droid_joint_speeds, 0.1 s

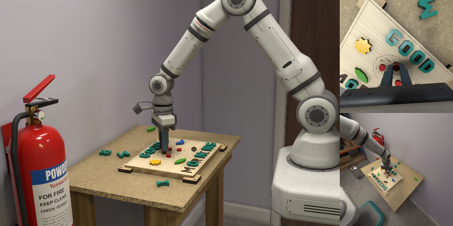R joints 3 31 112 0 38 -41, 553 -25 45, 0 0 -100, 63 -78 0, 16. Torso joints 502. Base. Camera 92 1282 579, 30 -91 -29, -95 -31 -3

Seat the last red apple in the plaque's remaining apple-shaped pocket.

[0.00, 0.04, 0.02, 0.00, -0.06, 0.00, 1.00, 0.000, 0.000, 0.000, 0.00]
